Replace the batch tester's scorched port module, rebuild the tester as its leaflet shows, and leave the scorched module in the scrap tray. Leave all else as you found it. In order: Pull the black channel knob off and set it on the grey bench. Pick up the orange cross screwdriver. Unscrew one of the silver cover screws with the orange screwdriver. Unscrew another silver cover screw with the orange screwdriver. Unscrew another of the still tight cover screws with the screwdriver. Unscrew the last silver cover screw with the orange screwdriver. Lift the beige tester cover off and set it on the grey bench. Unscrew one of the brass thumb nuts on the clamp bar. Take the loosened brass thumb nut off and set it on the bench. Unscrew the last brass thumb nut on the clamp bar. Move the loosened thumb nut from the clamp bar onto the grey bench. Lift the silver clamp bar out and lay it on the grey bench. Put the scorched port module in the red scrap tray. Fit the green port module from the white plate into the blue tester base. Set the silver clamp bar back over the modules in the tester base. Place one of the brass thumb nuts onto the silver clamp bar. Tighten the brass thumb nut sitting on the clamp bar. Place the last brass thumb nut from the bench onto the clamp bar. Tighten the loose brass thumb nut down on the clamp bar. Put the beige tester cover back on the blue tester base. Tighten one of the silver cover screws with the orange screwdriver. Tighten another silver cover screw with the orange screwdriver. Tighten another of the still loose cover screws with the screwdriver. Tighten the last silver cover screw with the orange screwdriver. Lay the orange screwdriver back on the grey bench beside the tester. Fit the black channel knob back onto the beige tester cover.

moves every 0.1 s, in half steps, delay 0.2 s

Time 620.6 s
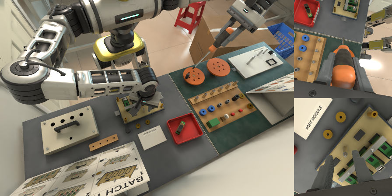C561 R505646314500600500401500515034e438571298 L575593363455587480459500591029e603580438

R512504473500436500500
R507502486500466498500
R502500496498488498500
R500500500498498500500
hold
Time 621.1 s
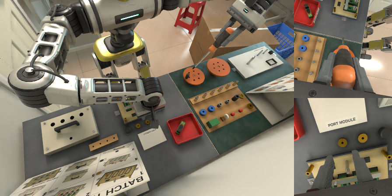C561 R509647307500600501408500460034e439574297 L575593363455587480459500591029e603580438

R500506498500506500500
R500522494500518500500
R503540492500530500500e508514499
R505554490500532500500e510522499
R503556492500528500500e510528499
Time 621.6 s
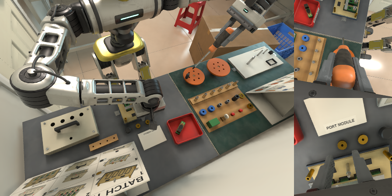C561 R509650307500600500405500468034e439575297 L575593363455587480459500591029e603580438

R500546496500516500500e510520501
R500530498e506512500 Le500500500
R500514500
hold
hold
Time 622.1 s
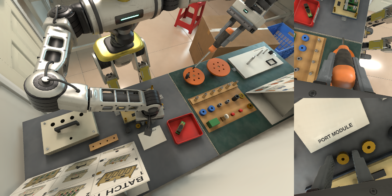C561 R509661305500600500401500484034e442581297 L575593363455587480459500591029e603580438

R500500500500500500466
hold
hold
hold
hold
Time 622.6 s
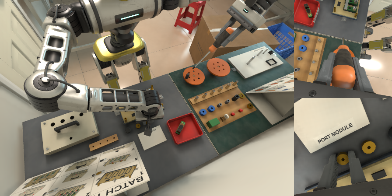C561 R509662305500600500401500484020e442581297 L575593363455587480459500591029e603579438

hold
R500476500500484500500
R500450500500464500500
R500424502500444500500
R501412510500430500500
R501432542500426500500
R501462578502426502500
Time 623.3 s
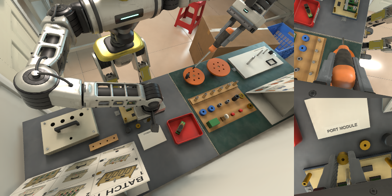C561 R509649306500600500411500453020e440576297 L575593363455587480459500591029e603579438

R501484598500428502500
R502496596500436500500e532490506
R501512574502454500500e532498506
R501520546502472500500
R501516520
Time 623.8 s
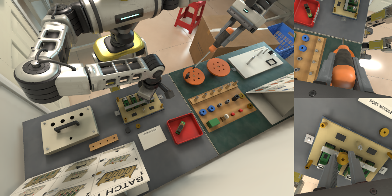C561 R510642327500600499458500409020e444571298 L575593364455587480459500591029e603579438

R500506506
R500502500500500500500
R500500500
R500502500
R498518500
R496536502
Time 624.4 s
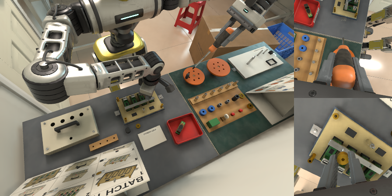C561 R510645331500600500465500406020e447572299 L575593363455587480459500591029e603580438

R496536502
R498528502
R500520500
R500516498
R500510500
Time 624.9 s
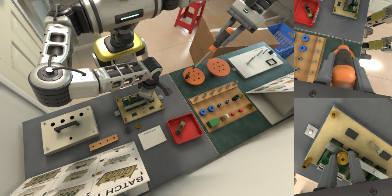C561 R509652331500600500465500406020e448576298 L575593363455587480459500591029e603580438

hold
hold
R500502500500546500500
R500500500500594500500
R500500500500612500500e500496500
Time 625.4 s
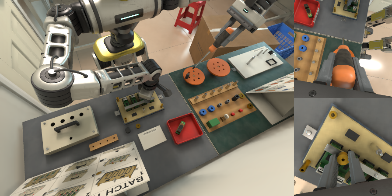C561 R509653331500600500461500408020e448577298 L575593363455587480459500591029e603580438

R500500500500614500500
R500500500500614500500
R500500500500612500500
R500500500500612500500
R500500500500614500500e498494500
